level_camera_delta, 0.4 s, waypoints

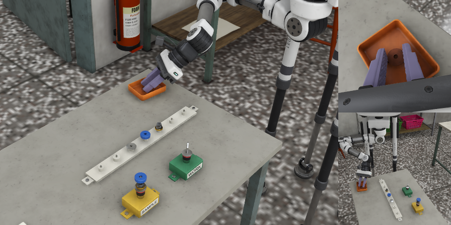R -38 889 1256, -72 67 -18, -24 0 97, 25. Base. Camera 909, 2 62 78, 100 -4 0

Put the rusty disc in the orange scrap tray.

R499501500500500499513
